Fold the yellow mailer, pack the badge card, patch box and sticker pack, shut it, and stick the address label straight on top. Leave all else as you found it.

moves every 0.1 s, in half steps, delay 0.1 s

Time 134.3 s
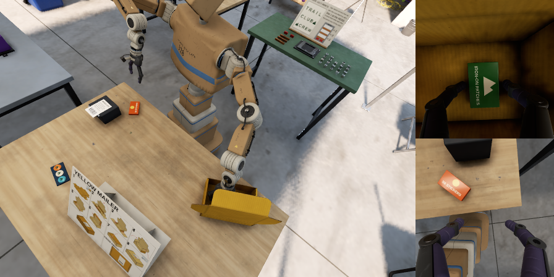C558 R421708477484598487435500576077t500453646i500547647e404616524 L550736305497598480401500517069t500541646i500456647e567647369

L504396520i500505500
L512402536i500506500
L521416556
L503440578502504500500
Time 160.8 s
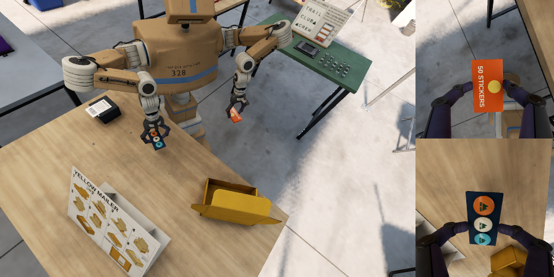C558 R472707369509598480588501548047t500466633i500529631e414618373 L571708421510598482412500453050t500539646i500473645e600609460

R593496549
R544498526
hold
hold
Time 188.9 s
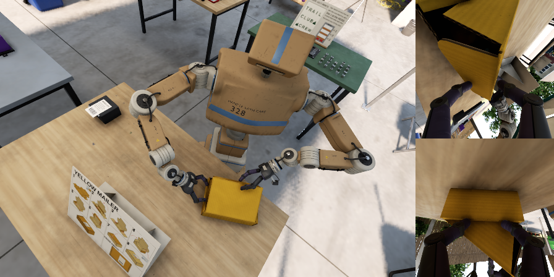C558 R529720310571570487517501599056t500466645i500538645e460644367 L570705316427560469486441420046t500532646i500469646e677656328

hold
Ri500491501
hold
Rt500504500 L502508498500500500500
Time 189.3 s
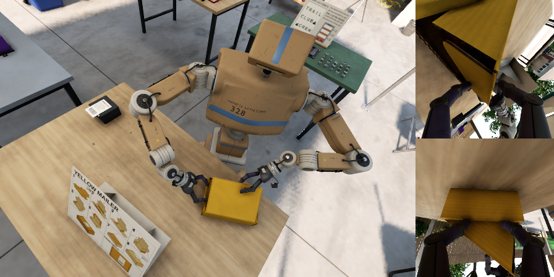C558 R529720310571570487517501599056t500466645i500538645e460644367 L570707314427560467486440421047t500532646i500468646e677658329

L502524498504500500500e500508502
L502532502510500498500i500503500e498506500
L504528512516500498500t500499500e494504500
L506520520518500496500t500493499i500510498e496500498
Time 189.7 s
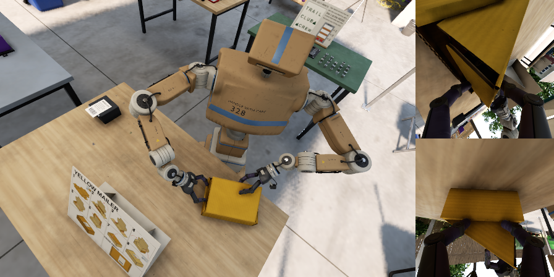C558 R529720310571570488517500599056t500466645i500538645e460644367 L570711314427562470486444419050t500533646i500467647e677659329

L506512528518500496500i500510498
L506510530520500496500
L506516532524500496500t500492499i500505499
L506526524524500496500t500500501i500494501
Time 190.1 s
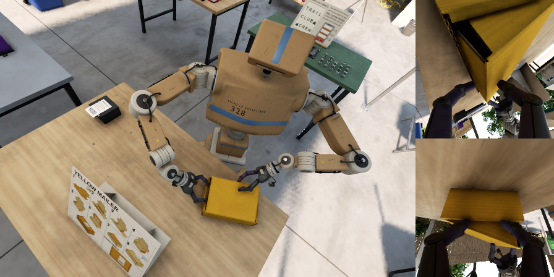C558 R529720310571570488517500599056t500466645i500538645e460644367 L571714320429567478485455412039t500531646i500476645e676659329

L504536518518500496500t500501500
L504538512t500502500
L502530506504500500500i500497501
L502520502
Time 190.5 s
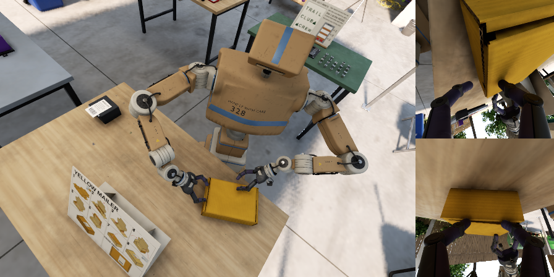C558 R529720310571570488517500599056t500466645i500538645e460644367 L571722323430570485484465408047t500534646i500470646e675662329

Lt500498500
Lt500497500
hold
Lt500496500
R504500506 L502476500
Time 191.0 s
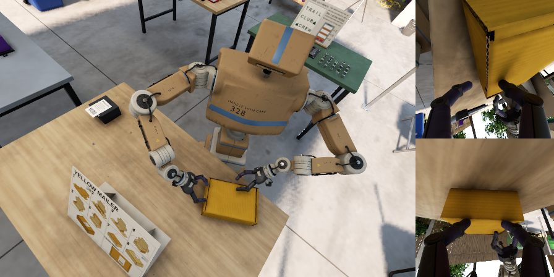C558 R529720310571570488517500599056t500466645i500538645e460644367 L571723323430570486485465407048t500534646i500469647e675664330

R504458506 L502436502t500496499
R508432502492504508500t500503500e490452514 L518418504492510492500t500499500
R506434496476510518500t500495501i500504501e488448520 L550440515476524476500t500501500
R508450492464516526500e492456518 L572466517464536466500
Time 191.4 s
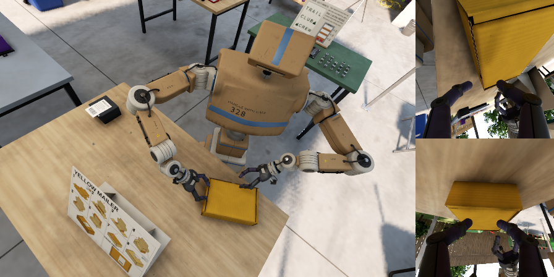C558 R530711310567572484519504598044t500469645i500530646e459639369 L574712323432572486479463410044t500530646i500469647e676656328

R508466492468514524500 L562484511468532468500
R504484496482508512500i500503500 L530492502484518482500
hold
hold
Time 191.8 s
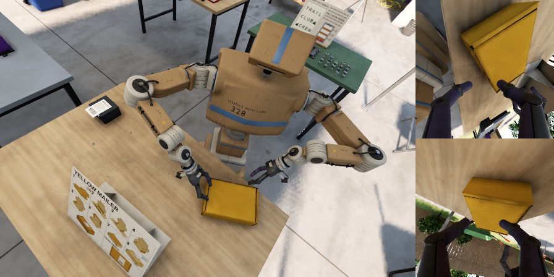C558 R530706308556575465525525594055t500464646i500536647e457632372 L584710325442580484457454422045t500531646i500469647e677645328

L500498502
hold
R502494502498502502500 L504496502498502498500
R504488498492504508500 L514496502492510492500
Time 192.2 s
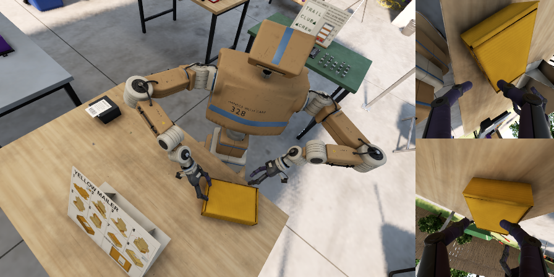C558 R530706307556575465525525594056t500464646i500536647e457632372 L584710325443580484457454423045t500531646i500469647e677645328

R506482494484506512500 L524496502486518486500
R506480494482508516500 L530496502484522482500
R506480494482510516500 L530494500484522480500
R506478494482510516500 L528496500484522480500
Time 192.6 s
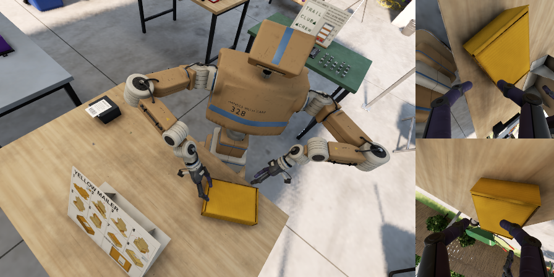C558 R531703306547576455527536589056t500464646i500536647e458630372 L589709325449584483443452433045t500531646i500469647e677641328

R506478494480510518500 L528496500484526478500
R508474490476512526500 L534496498480534472500
R508468488470516532500 L540496496478544464500
R510464486468518536500 L544496492478548460500
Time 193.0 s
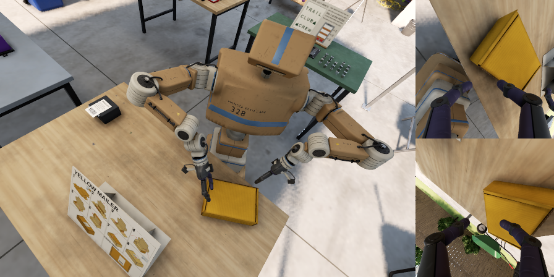C558 R531698303532573440526554580056t500464646i500536647e463625369 L596709324461590482422457454045t500531646i500469647e675636328

R510464486468520538500e613440451 L542496490482550460500e466454498
R510466484470520538500e641442451 L540496490484550460500e462444504
R510466484470520540500e662452460 L540494492486552458500e456434506
R508466484472522540500e680462474 L540492492490552458500e454438512
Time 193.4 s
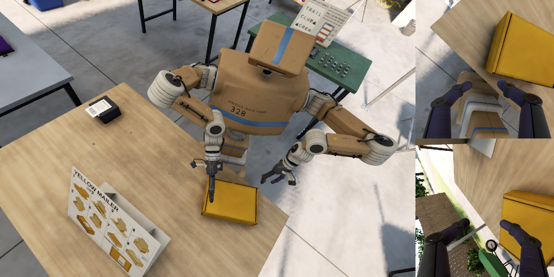C558 R533691299505562422518576562056t500464646i500536647e484613360 L605709322481596480403479492045t500531646i500469647e668626328

R508468488476520534500e670472492 L534492492494544464500e460446514
R504478494484514522500e610488501 L520494496496526478500e474466508
Re542500500
R496498502
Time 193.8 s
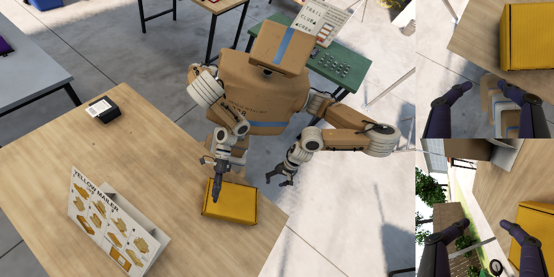C558 R534686297486550415509587549056t500464646i500536647e514607358 L611708320496598479402500518045t500531646i500469647e661615330

hold
hold
hold
hold
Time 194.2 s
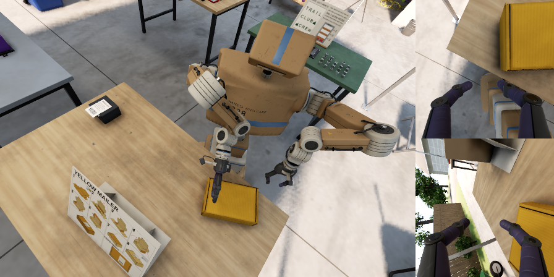C558 R533686297485550415509587549056t500464646i500536647e515607358 L611708320496598479402500517045t500531646i500469647e660615330

hold
hold
B497498501
B493496503
B489494505
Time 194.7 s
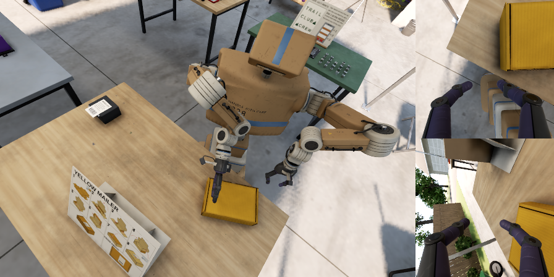C558 R533686297485550415508587549056t500464646i500536647e515607358 L611708321496598479401500517045t500531646i500469647e660615330

B485491507
R498498506 B481488509
L498496502 B477486512
B472484514
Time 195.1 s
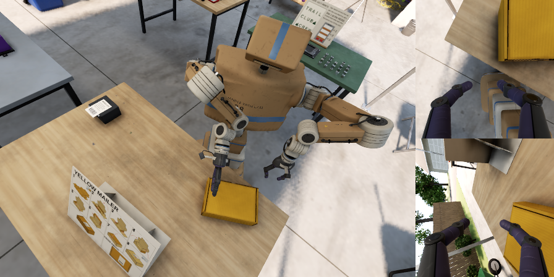C558 R533686304487550414507587549056t500464646i500536647e514607363 L610708329497598479401500515045t500531646i500469647e659615338

B468481515
B465479516
B461477518
B457474521
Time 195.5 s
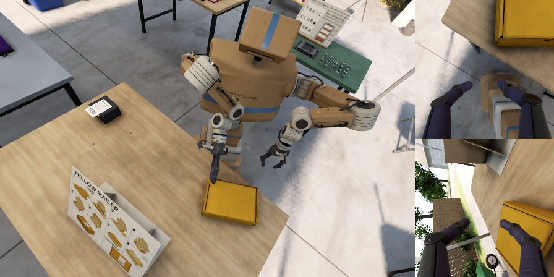C558 R532686316491550414505587550056t500464646i500536647e511607374 L608708345498598479401500510045t500531646i500469647e657615356

B455472522
B451470524
B449469524
B445466526
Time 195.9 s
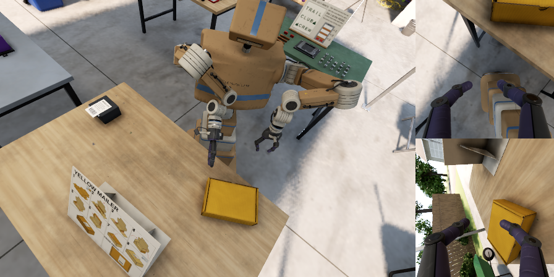C558 R530686334497550413502587550056t500464646i500536647e505607390 L604708368499598479400500504045t500531646i500469647e652615381

B443465527
B441464528
B440463529
B439462530
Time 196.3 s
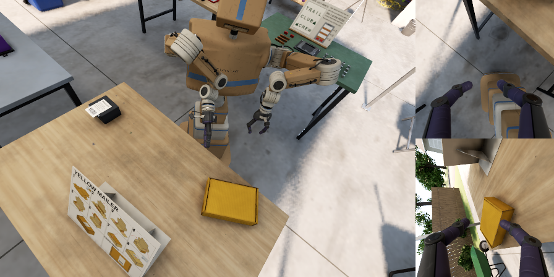C558 R526686357503550413498587550056t500464646i500536647e496607410 L597708396501598479400500496045t500531646i500469647e644615412

B436460531
B435460531
B435460531
B434459532
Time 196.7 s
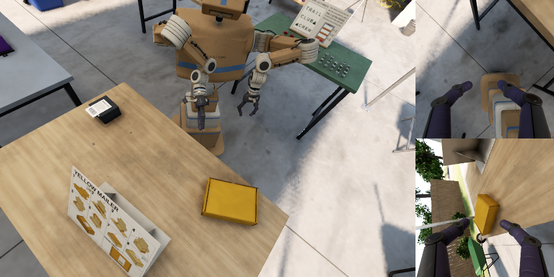C558 R519686381511550414493587549056t500464646i500536647e485607431 L586708426503598479401500487045t500531646i500469647e632615446

B433458532
B433459532
B434459532
B433458532
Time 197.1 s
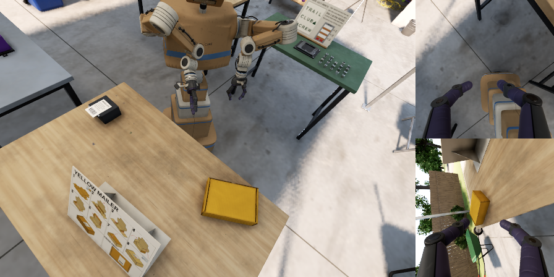C558 R510686405519550416489587549056t500464646i500536647e471607452 L572708457505598479403500478045t500531646i500469647e616615481

B434459531
B436460531
B437461531
B439463529
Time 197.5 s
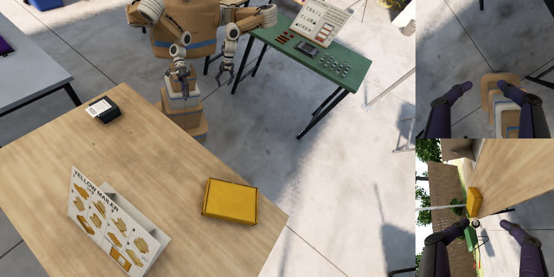C558 R498686428527550418484587547056t500464646i500536647e455607471 L556708485507598480405500469045t500531646i500469647e597615513

B441463528
B443465527
B446466526
B447467526
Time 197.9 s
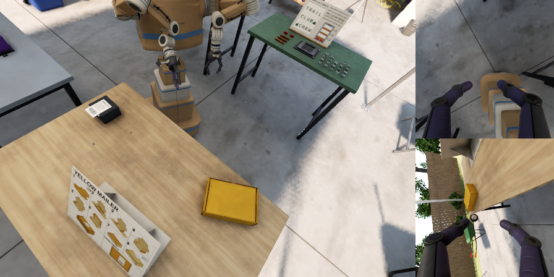C558 R486686448534550420481587546056t500464646i500536647e440607487 L539708509508598481408500461045t500531646i500469647e577615541

B450470524
B452471523
B456473521
B460476519
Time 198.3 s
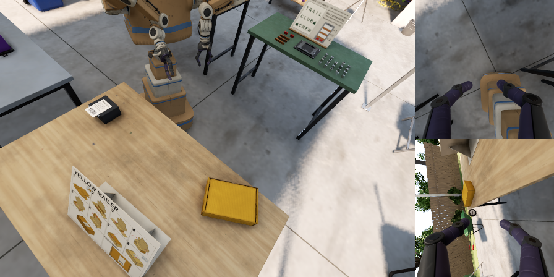C558 R475686464539550423477587544056t500464646i500536647e425607500 L523708529510598481411500455045t500531646i500469647e559615564

B464478517
B467480516
B471482514
B475485512
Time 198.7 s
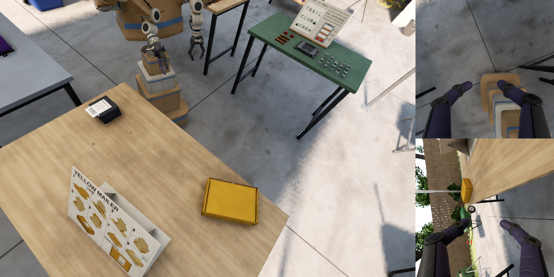C558 R466686474543550425475587543056t500464646i500536647e414607509 L511708542511598482413500450045t500531646i500469647e544615579

B478487510
B483490508
B487492506
B491495504
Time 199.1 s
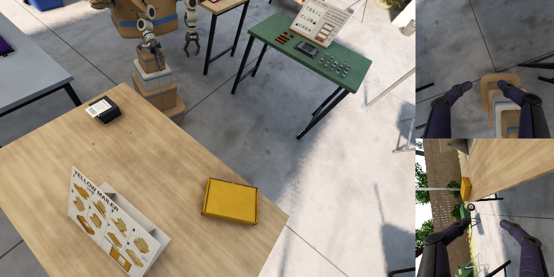C558 R461686480545550426474587543056t500464646i500536647e408607514 L504708549511598482415500448045t500531646i500469647e535615588

hold
hold
hold
hold
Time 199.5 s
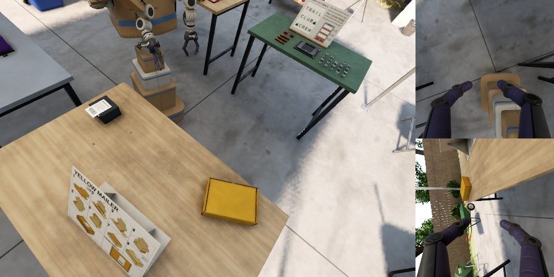C558 R460686481545550426474587543056t500464646i500536647e406607515 L503708550511598482415500448045t500531646i500469647e533615590

hold
hold
hold
hold
B500498501
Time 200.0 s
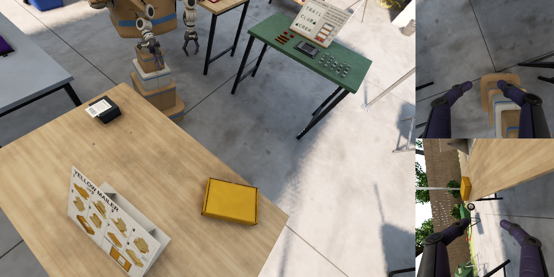C558 R460686481545550426474587542056t500464646i500536647e406607515 L503708550511598482415500448045t500531646i500469647e533615590

B499491506
B497479514
B495465523
B494453530
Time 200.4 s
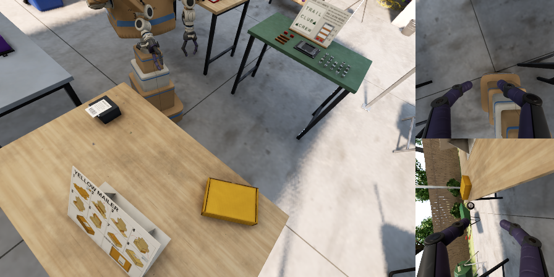C558 R458686480547550427472587542056t500464646i500536647e404607513 L499708550511598482416500445045t500531646i500469647e529615590

B493444535
B493440538
B493436541
B493438540
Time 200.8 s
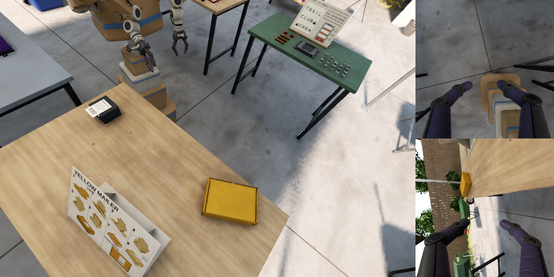C558 R448686474554550433469587539056t500464646i500536647e392607502 L482708548513598484422500437045t500531646i500469647e510615592

B493442537
B494452530
B495464523
B497476515
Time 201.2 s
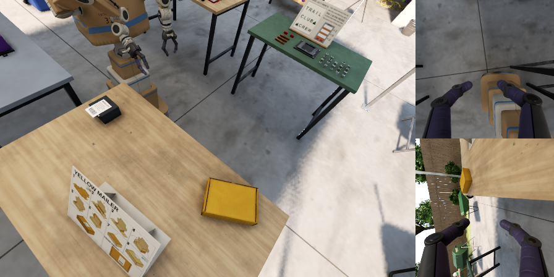C558 R440686468561550438465587536056t500464646i500536647e382607490 L466708545515598485429500430045t500531646i500469647e489615591

B499490507
hold
hold
hold
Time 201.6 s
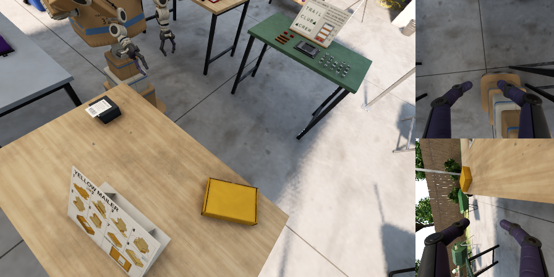C558 R440686467562550440464587535056t500464646i500536647e379607487 L465708545515598485430500428045t500531646i500469647e484615591

hold
R456510470502482504500t500508500i500493500
R421522441504466508500t500512500i500488500e372502355
R409526433506464508500t500512500i500488500e316526328
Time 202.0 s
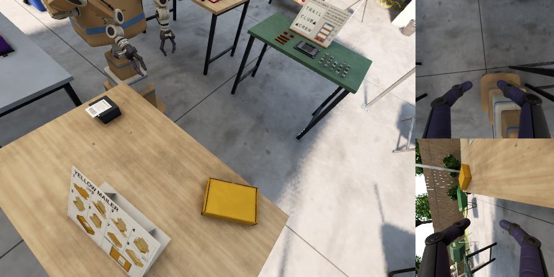C558 R435688464565552445459585532050t500467646i500534647e376606482 L465708545515598485430500428045t500531646i500469647e484615591

R423518445504468504500t500508500i500487500e290562348
R429516451504468504500t500506500i500494500
R427514449502466504500t500502500i500498500
R423516443502464502500t500508498i500490497e274618476
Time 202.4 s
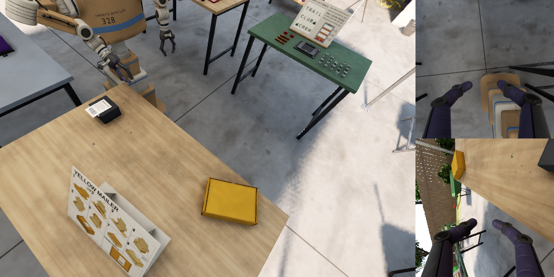C558 R419693452573557462449582525026t500478646i500521647e336616452 L464708544515598485430500428045t500531646i500469647e484615591

R419518437502460498500t500503499i500496499e298620514
R411522433502456498500t500508497i500488496e336606538
R403524425502454498500t500498501i500503501e380574545
R401526425502456498500e432544535
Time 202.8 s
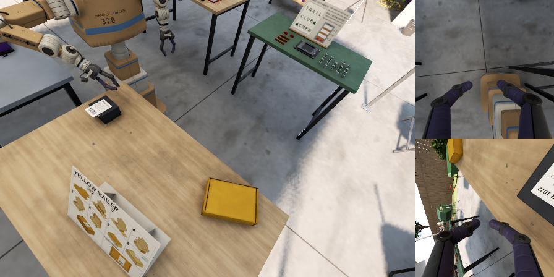C558 R402698439580558485443582510013t500484644i500514645e295639452 L464708544515598485430500428045t500531646i500469647e484615591

R403526425502456498500e470520520
R403528425502456496500e502508498
R407526429502456494500
R407528429500458494500
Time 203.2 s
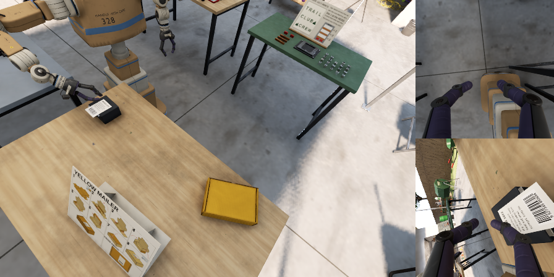C558 R382704423582556511445583493021t500481646i500519646e285645457 L464708544515598485430500428045t500531646i500469647e484615591

R433518447500468494500
R466506476
hold
hold
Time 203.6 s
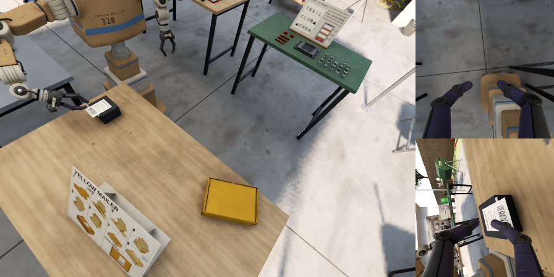C558 R370708414581552527450585484022t500481646i500519646e295645452 L464708544515598485430500428045t500531646i500469647e484615591

hold
hold
hold
R504496502
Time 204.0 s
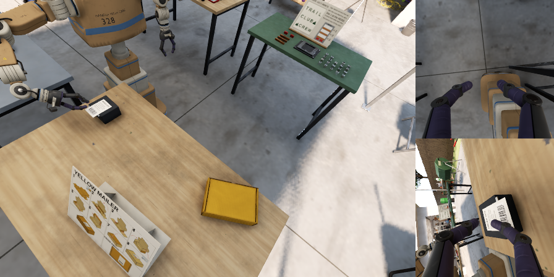C558 R370708415581553527450585484022t500481646i500519646e295645452 L464708544515598485430500428045t500531646i500469647e484615591

hold
hold
hold
R482534488500496498500
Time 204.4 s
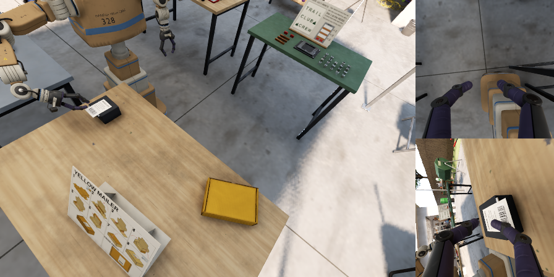C558 R371708414581553527450585484022t500481646i500519646e295645452 L464708544515598485430500428045t500531646i500469647e484615591

R468570476502492494500
R482574484502492496500
R506550500500496498500
R526522512
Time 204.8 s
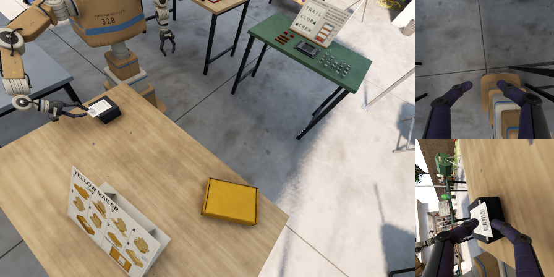C558 R367720411580550531453586482022t500481646i500519646e303654449 L464708544515598485430500428045t500531646i500469647e484615591

R532506516
R522498514
hold
R500496502500500500500
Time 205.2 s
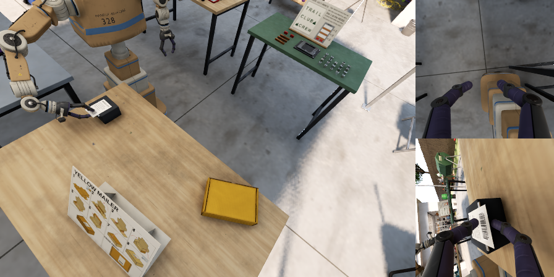C558 R372722413581550531453586482022t500481646i500519646e305656449 L464708544515598485430500428045t500531646i500469647e484615591

hold
hold
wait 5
R498494504t500505500i500495500
hold
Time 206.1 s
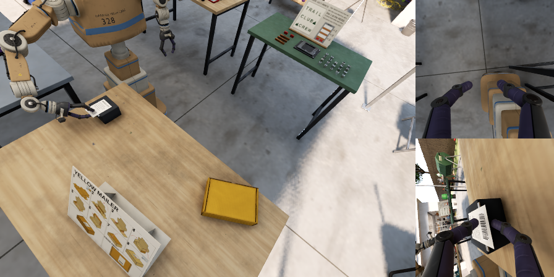C558 R372722413581550531453587482022t500481646i500519646e305656449 L464708544515598485430500428045t500531646i500469647e484615591

R498492504t500505500
R498492504t500505500i500495500
Rt500505500i500495500
R498494504t500505500i500495500
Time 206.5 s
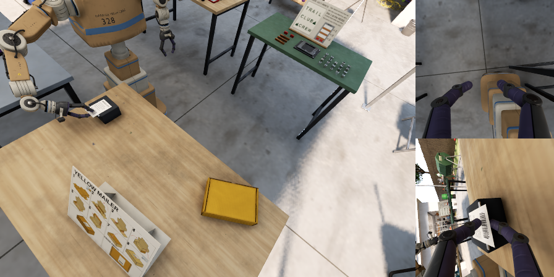C558 R372722413581550531453586482011t500487646i500514646e304656449 L464708544515598485430500428045t500531646i500469647e484615591

Rt500505500i500495500
Rt500505500i500495500
Rt500504500i500495500
R500494502t500502499i500497499
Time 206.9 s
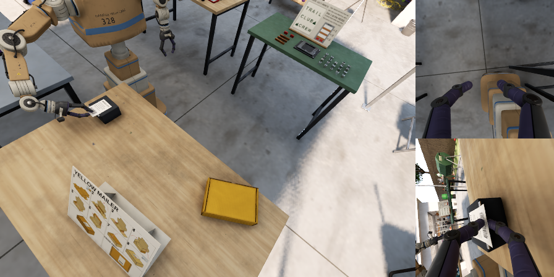C558 R372721413581550531453586482000t500492646i500509647e304655449 L464708544515598485430500428045t500531646i500469647e484615591

Rt500507496i500490495
R500492504500500498500t500512494i500483491
R496484502t500513493i500481490
R490472500500500496500t500513494
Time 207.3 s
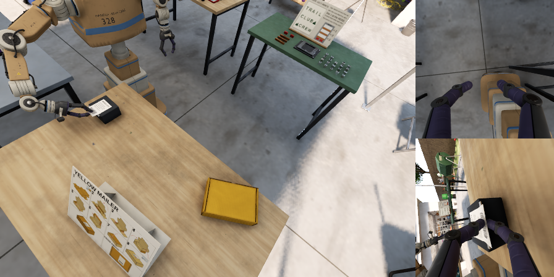C558 R372721413581550531454587482000t500493646i500508646e304655449 L464708544515598485430500428045t500531646i500469647e484615591

R484450498504500488500
R480432498508500480500t500513494i500484492
R476418496510500476500
R478420496508500476500
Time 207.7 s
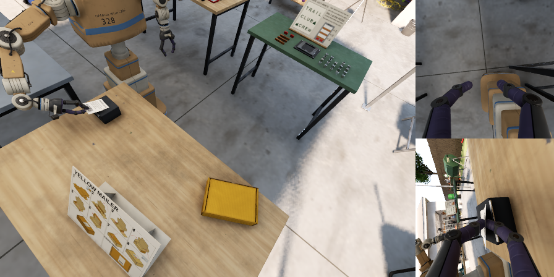C558 R369712412585542532460591485000t500495646i500506646e301654450 L464708544515598485430500428045t500531646i500469647e484615591

R486446498506500482500
hold
hold
hold
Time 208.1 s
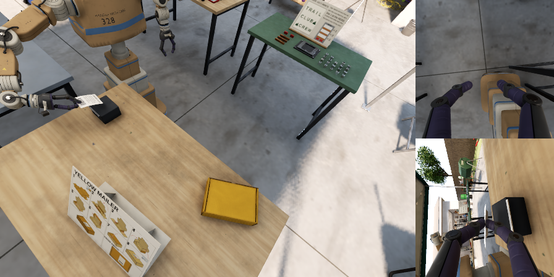C558 R366701410589531534471595489000t500495646i500506646e298655451 L464708544515598485430500428045t500531646i500469647e484615591

hold
hold
R528490526500510504500
R553484549500522510500e436476529
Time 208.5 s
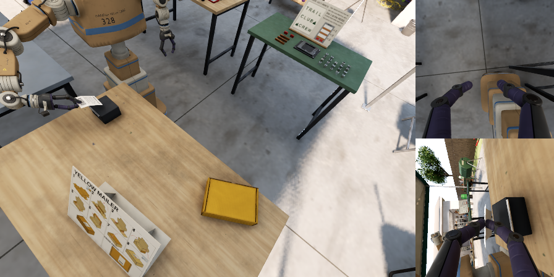C558 R366701410589530534471595489000t500495646i500506646e298655451 L464708544515598485430500428045t500531646i500469647e484615591

R567480563500530512500e426478537
R575480573500534516500
R595474579500540514500
R603472585500544514500
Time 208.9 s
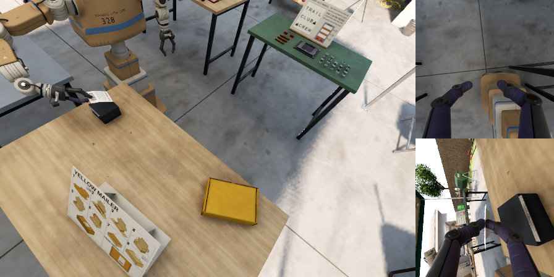C558 R379699421591537517463593496000t500495646i500506646e285650458 L464708544515598485430500428045t500531646i500469647e484615591

R603472587502546512500
R601472589502548510500
R599474589500548510500e577512453
R595476583500544508500
